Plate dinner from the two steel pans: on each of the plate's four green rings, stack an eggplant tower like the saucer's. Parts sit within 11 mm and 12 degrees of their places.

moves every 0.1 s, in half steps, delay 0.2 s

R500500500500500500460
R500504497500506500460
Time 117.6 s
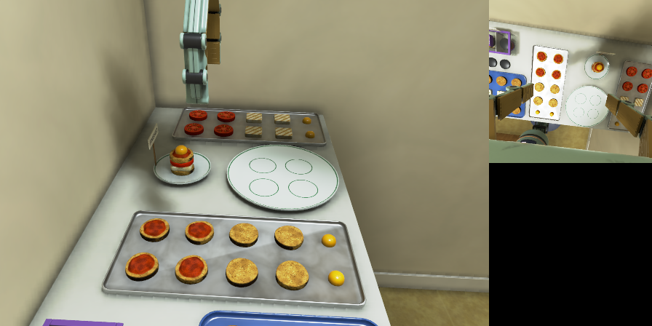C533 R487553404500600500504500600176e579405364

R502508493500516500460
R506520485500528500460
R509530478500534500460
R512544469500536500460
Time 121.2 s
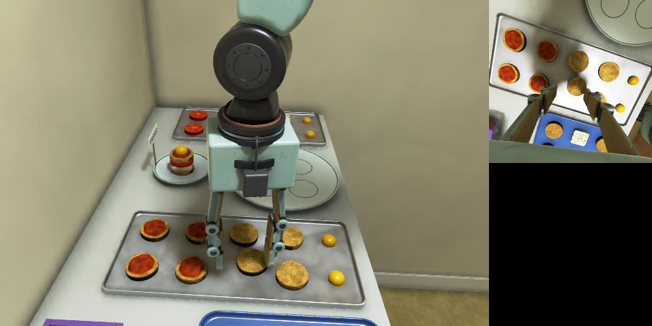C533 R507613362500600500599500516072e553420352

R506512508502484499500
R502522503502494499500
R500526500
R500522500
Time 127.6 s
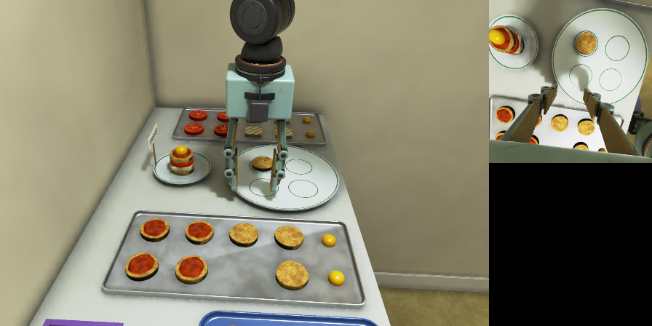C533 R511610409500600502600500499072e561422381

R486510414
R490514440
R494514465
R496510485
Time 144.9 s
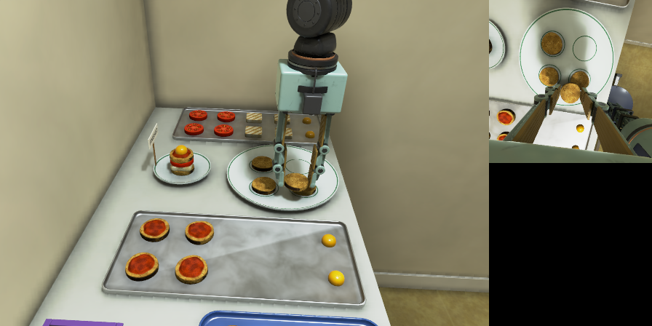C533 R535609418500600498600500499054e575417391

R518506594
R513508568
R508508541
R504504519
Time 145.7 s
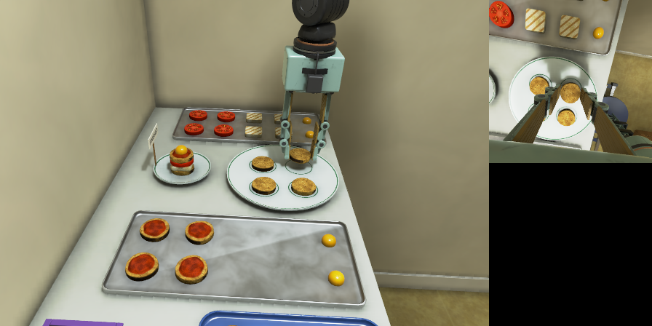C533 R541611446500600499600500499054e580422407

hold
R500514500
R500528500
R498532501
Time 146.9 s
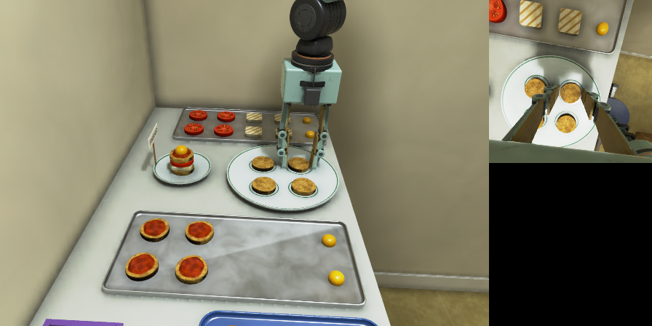C533 R541618446500600500600500499068e576426410

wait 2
R500488500
R500476503500500500491
R499458518
R495454541
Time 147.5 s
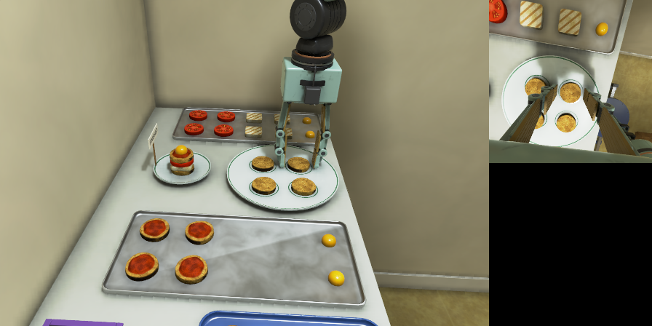C533 R541616446500600500600500499072e576426410

R495468574500502500500
R491492602
R488506618
R488506621
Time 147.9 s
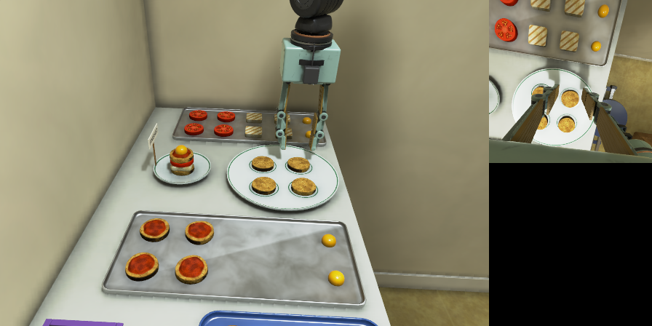C533 R540609456500600500600500498063e581423410

R490506620503502500500
R489506623
R488508621503502500500
R488506618
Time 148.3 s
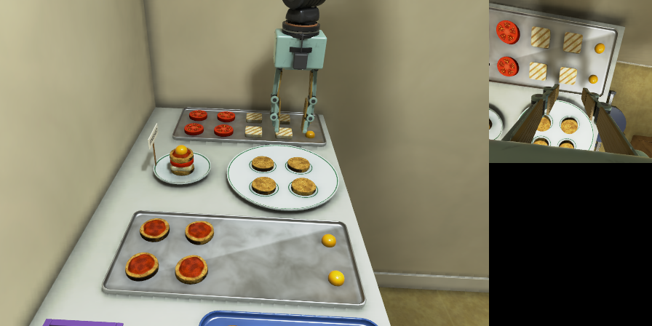C533 R538610481501600499600499497063e582431422

R490510607
R492512590
R495514564506502501500
R497514540
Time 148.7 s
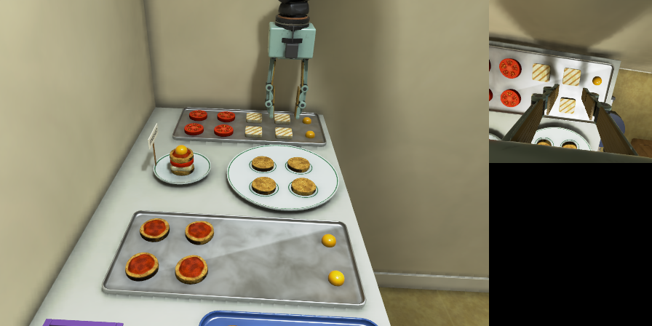C533 R536611503501600498600499497063e582442435

R498510517
R498504504504500502500
hold
hold
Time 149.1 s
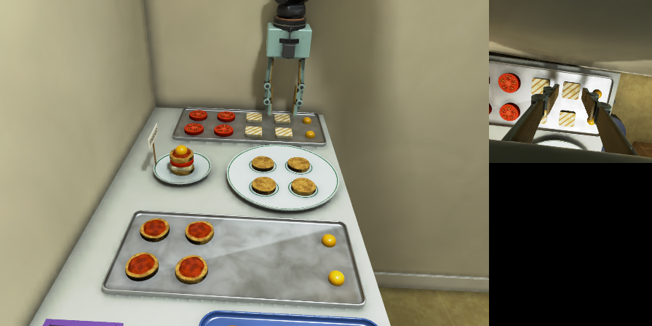C533 R535613511501600499600499496063e582448440

R503514498
R505524496500498500500
R503528498
R500518500
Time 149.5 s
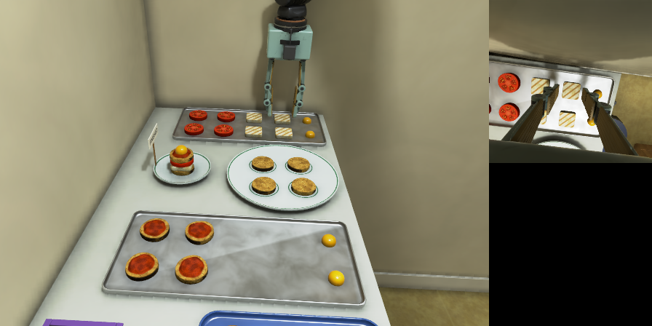C533 R536615510500600500600500496063e582447440

R500510500
hold
hold
R500500500500498500488
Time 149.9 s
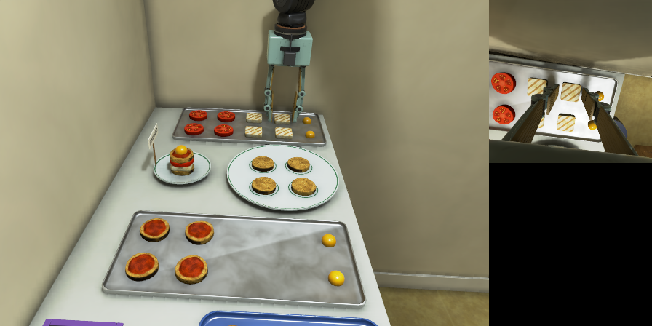C533 R536618510500600500600500497063e581449441

hold
hold
hold
hold
hold
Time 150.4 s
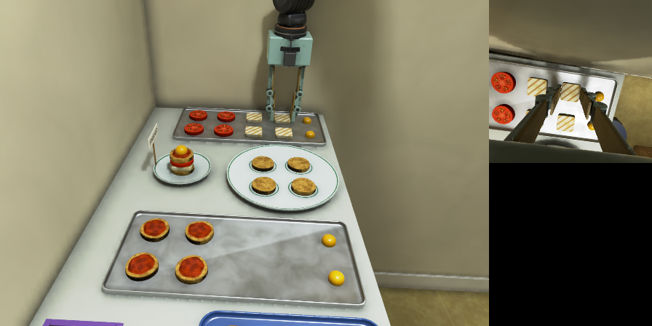C533 R536618510500600500600500498051e581449441

hold
hold
R500500500500500500497
hold
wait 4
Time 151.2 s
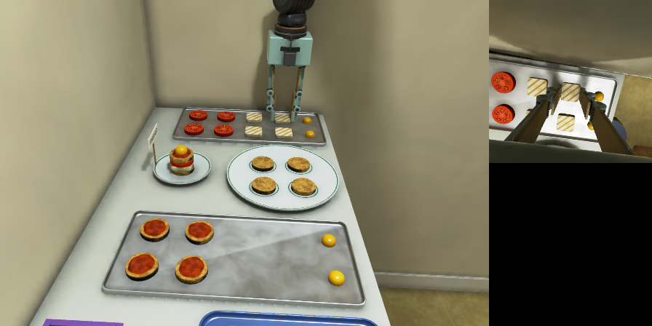C533 R536618510500600500600500498048e581449441

R500488500
R500474497
R502452486
R502442469
R505456434500502500500
R508482400
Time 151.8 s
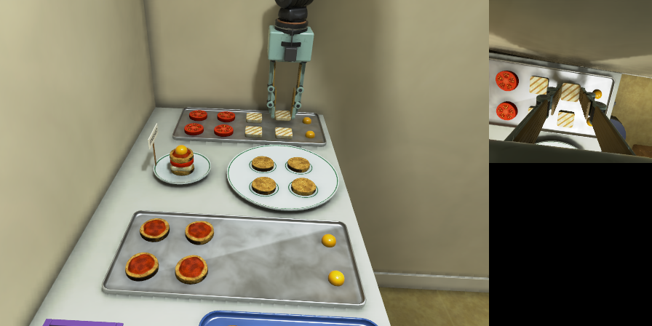C533 R536613509500600500600500498048e583446439

R510500380
R510500380
R512500382
R510500380
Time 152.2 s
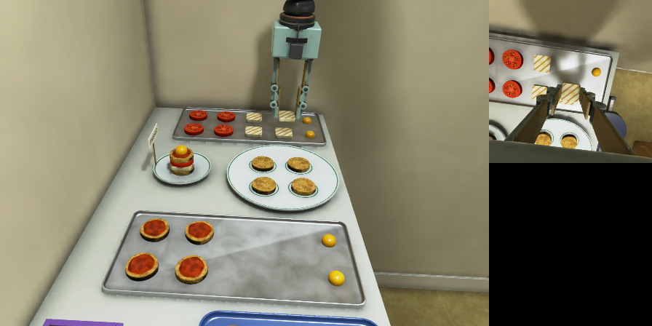C533 R537608491499600501600501497048e584434428

R510500380
R510500383
R510502393
R508500407
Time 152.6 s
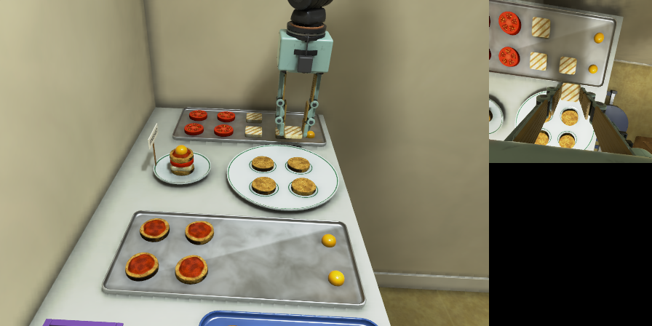C533 R539608470499600502600501497048e583425415

R505502434496500498500
R505500459
R501502482
hold
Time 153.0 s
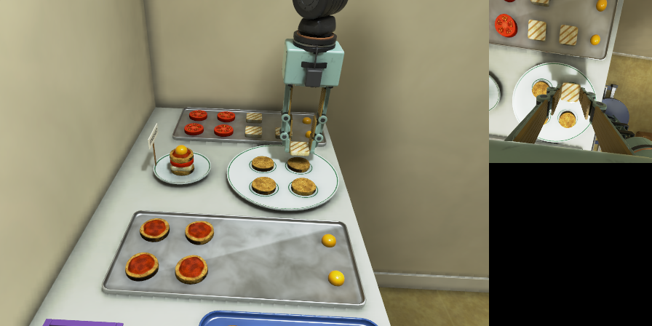C533 R540608448500600502600500497048e581420405

hold
R501500502
hold
R500510500
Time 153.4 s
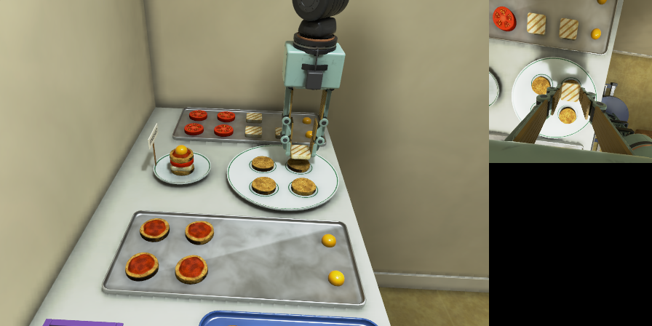C533 R541608445500600501600500497048e581420405

R500524500
R501532502
R501526502
R500516500
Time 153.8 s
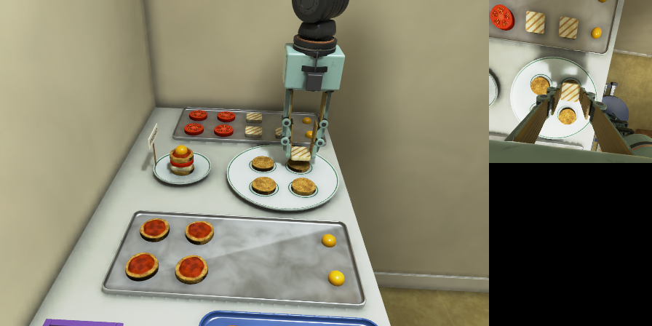C533 R541610445500600500600500497048e580421406

R499510498500500500515
hold
hold
hold
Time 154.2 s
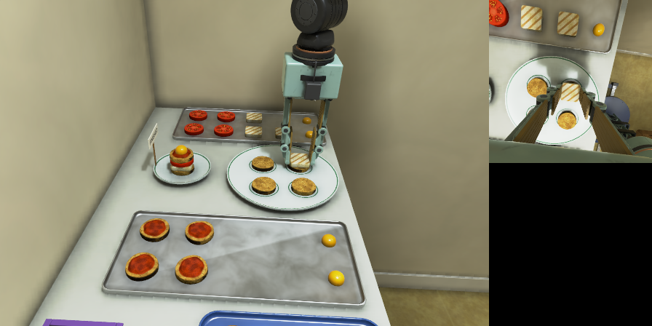C533 R541615445500600500600500497048e578424408

hold
hold
R501488502
R499474506
R497460522
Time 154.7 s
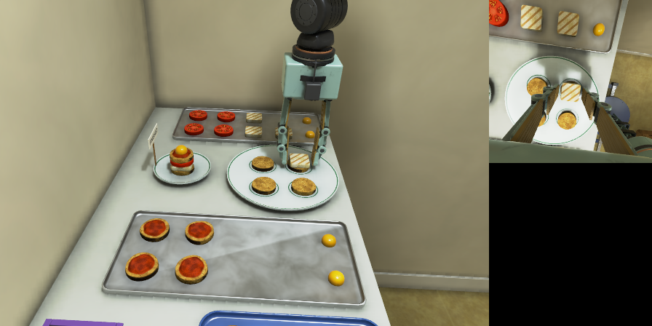C533 R541614445500600500600500497063e578424408

R492460546
R489478578
R485500604
R483518618
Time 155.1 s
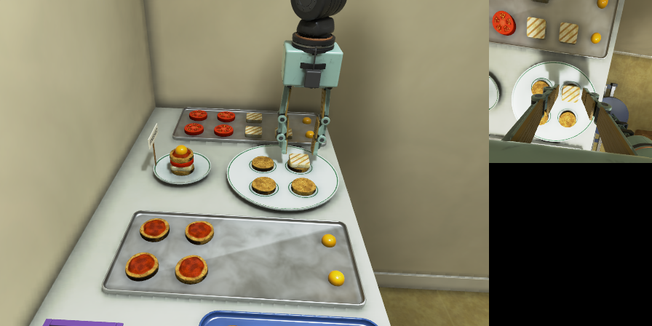C533 R540608450500600500600500497063e581421407

R483520618
R483518608
R485518594
R491518564
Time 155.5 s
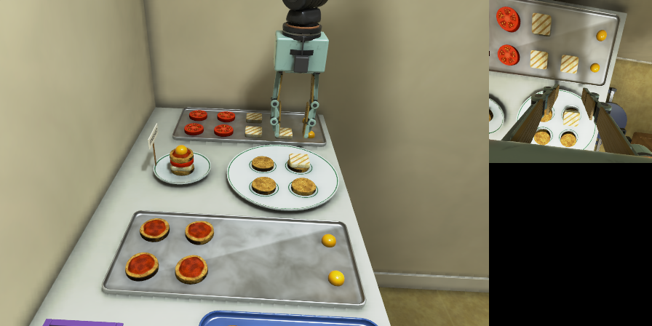C533 R537609472501600498600499497063e581429419

R494518539
R498512517
R499506506
hold
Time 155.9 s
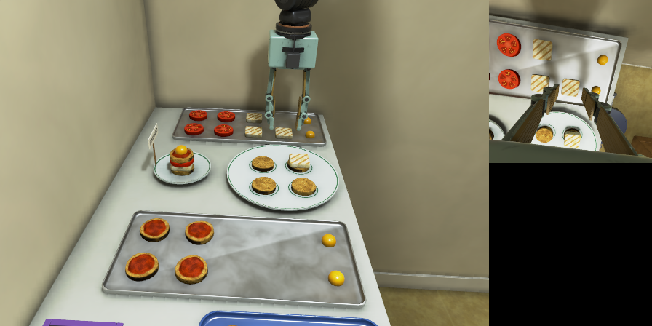C533 R535612486501600498600499497063e580437428

hold
R500512500501500502500
R500522500
R500528500
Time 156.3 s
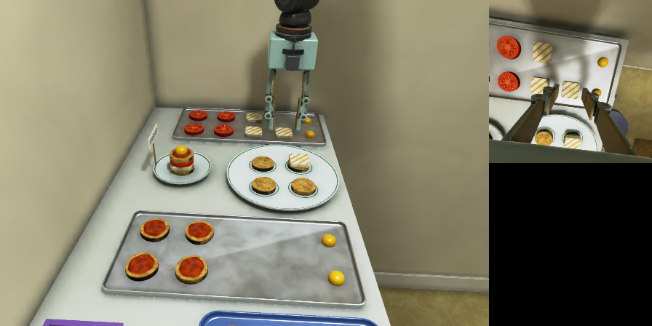C533 R535613487500600500600500497063e580437428

R500520500
R500510500
hold
hold
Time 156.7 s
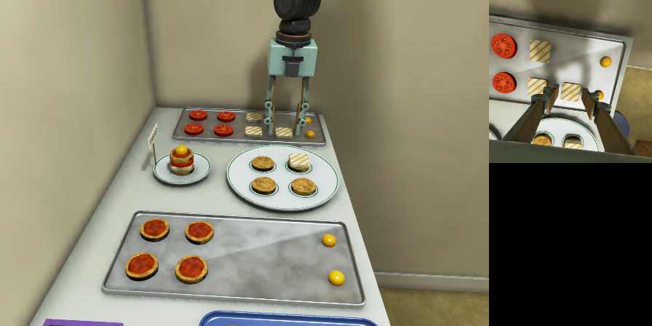C533 R535618487500600500600500497063e579440430

R500500500500500500487
hold
hold
hold
hold
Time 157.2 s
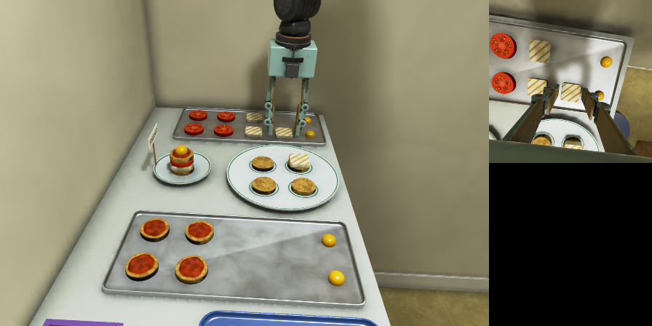C533 R535618487500600500600500497058e579440430

hold
hold
hold
R500500500500500500497
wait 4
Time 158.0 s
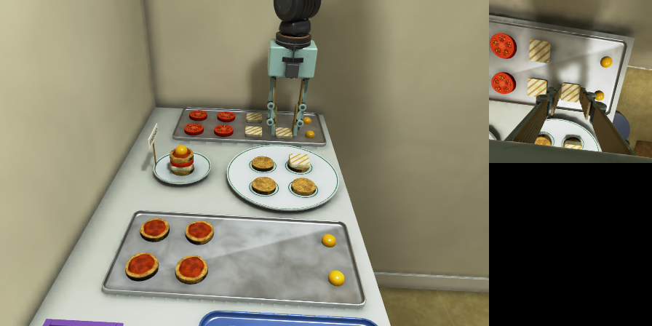C533 R535618487500600500600500497048e579440430

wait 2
R500488500
R500474497
R502452486
R503442468
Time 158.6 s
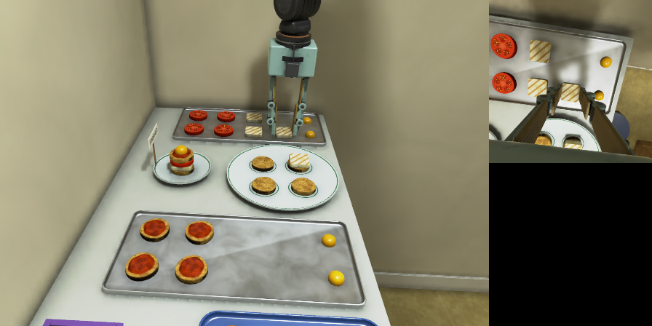C533 R535617487500600500600500497047e579440430

R507458432
R509482401
R510500383
R512500379
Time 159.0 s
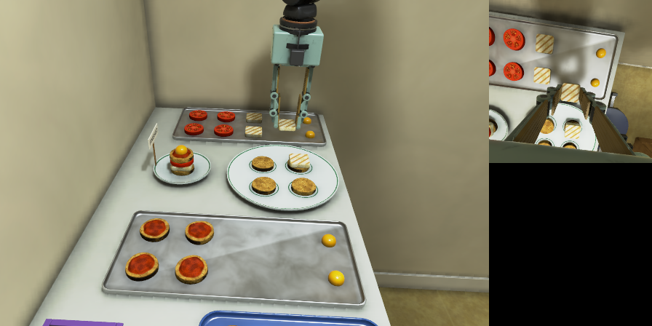C533 R536608478499600501600501497047e582431422

R512500379
R512502382
R510500380
R510500383
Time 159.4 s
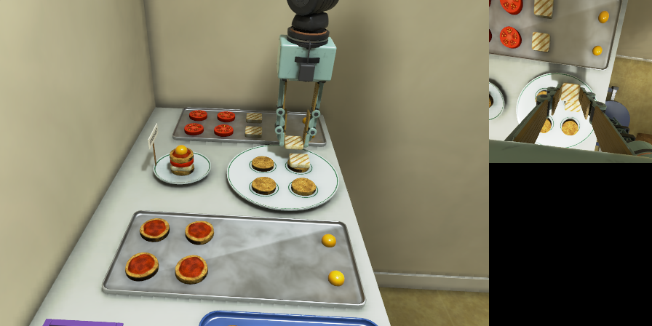C533 R538608453499600502600501497047e581423409

R512500392
R509502408
R507502432
R503502458
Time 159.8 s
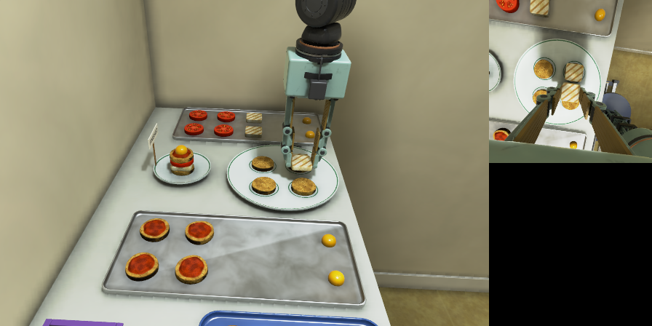C533 R540608432499600502600501497047e579417397

R501502482
hold
hold
hold
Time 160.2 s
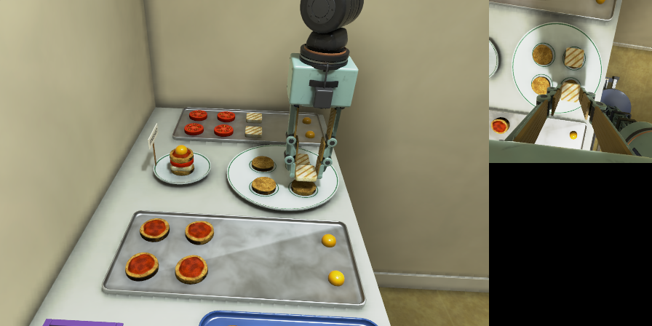C533 R541608422500600501600500497047e578415392

R500512500
R500526500
R500532500
R500526500
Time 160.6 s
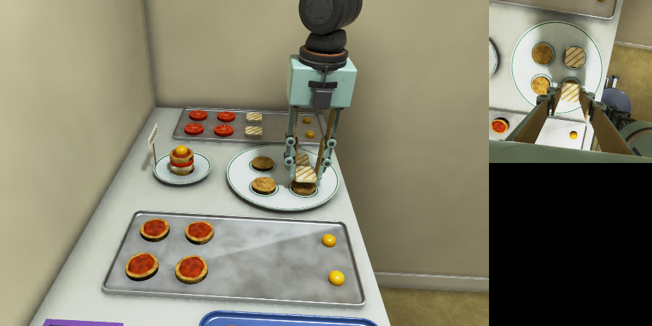C533 R541609422500600500600500497047e577416393

R500514500
R500508500500500500516
hold
hold
